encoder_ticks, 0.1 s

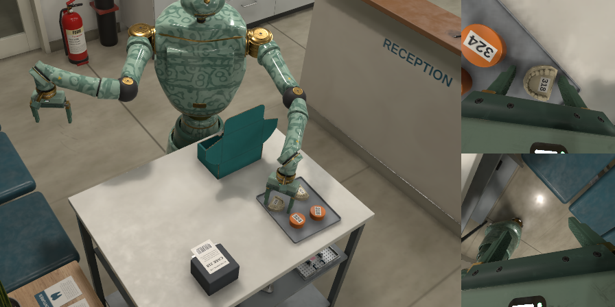R joints 94 0 73 91 45 136 39, 430 -547 188, 0 0 -100, 0 -100 0, 110. L joints 86 29 -81 43 106 -80 9, 694 303 20, 22 -11 -97, -45 -89 0, 81. Torso joints 263. Base. Camera 1922 21 1466, -72 5 -69, 2 100 5
3122,2051,2878,3085,2560,3600,2493,110,3023,2377,1123,2538,3258,1139,2148,81,263,0,0,2048

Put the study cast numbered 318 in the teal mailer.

3122,2051,2878,3085,2560,3600,2494,110,3024,2375,1123,2535,3258,1139,2147,81,263,0,0,2048
